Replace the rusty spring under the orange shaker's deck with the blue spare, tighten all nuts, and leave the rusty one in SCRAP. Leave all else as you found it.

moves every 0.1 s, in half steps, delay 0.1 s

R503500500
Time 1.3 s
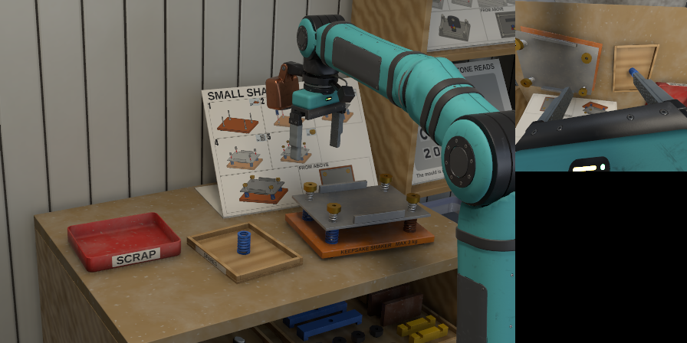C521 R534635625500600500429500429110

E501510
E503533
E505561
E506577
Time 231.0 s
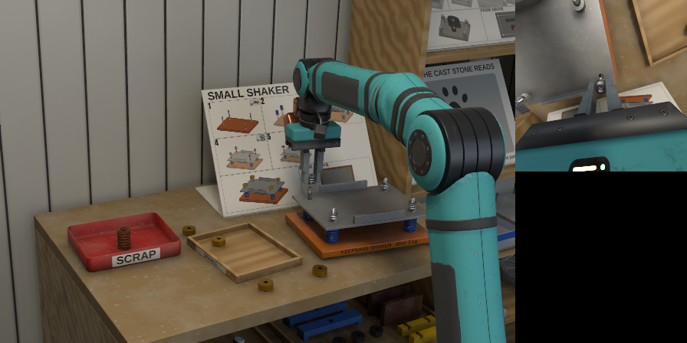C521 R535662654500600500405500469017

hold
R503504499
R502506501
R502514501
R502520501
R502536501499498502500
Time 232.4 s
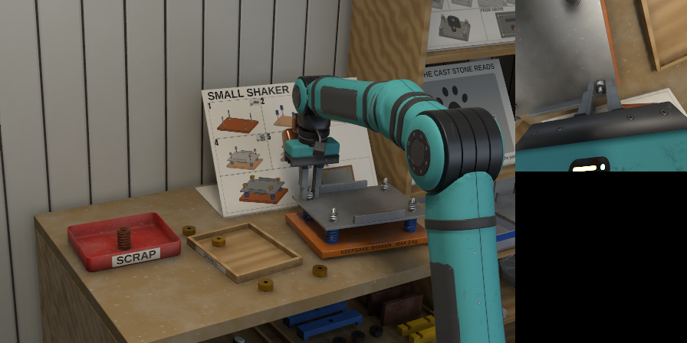C521 R534672654500600500405500468017

hold
hold
hold
R503496499
R503482499
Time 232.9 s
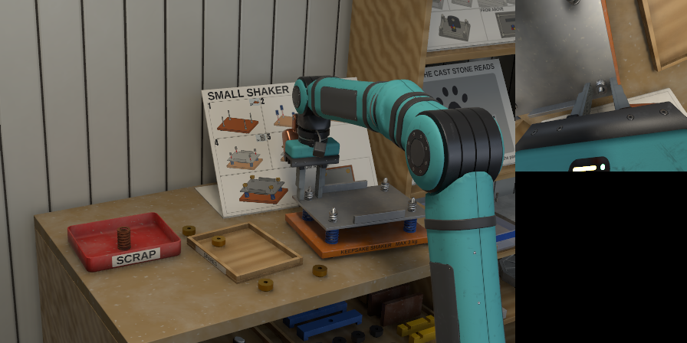C521 R535672655500600500405500468032

R503464497
R501448484500498500500
R500446462500492500511
R496468423500482500500
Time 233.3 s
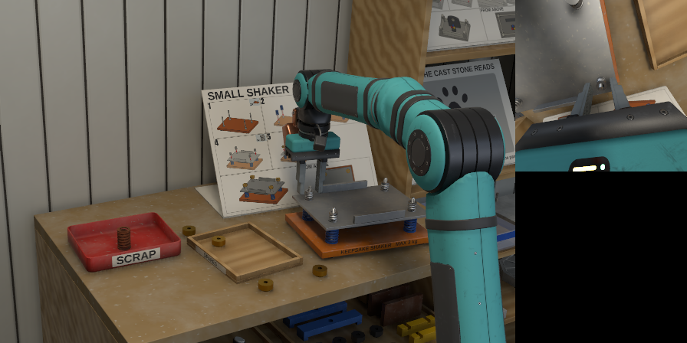C521 R534667654500600500405500468032

R496494384500474500500
R494518359500470500500
R491528348500466500500
R484532350500456500500
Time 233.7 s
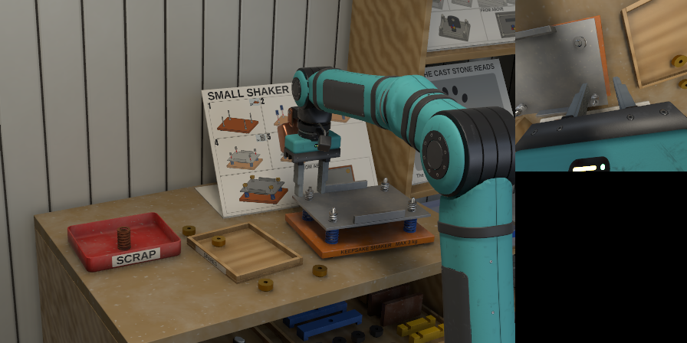C521 R533664638500600500410500456043

R472536355499442502500
R455538362499418502500
R437544371499396502500
R428546377500380500500
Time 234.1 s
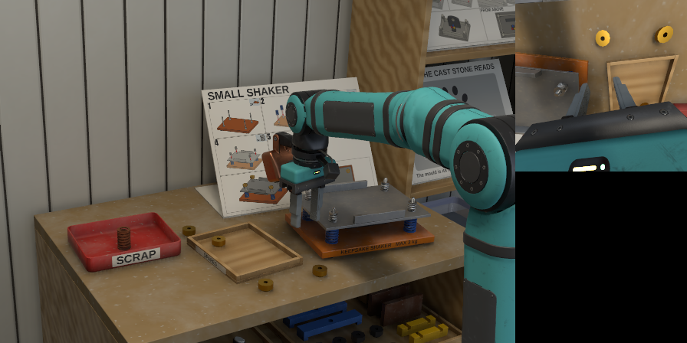C521 R529670613500600501428500430043

R423548380500376500500
R427548389498382501500
R436546404498398501500
R458542436498430500500
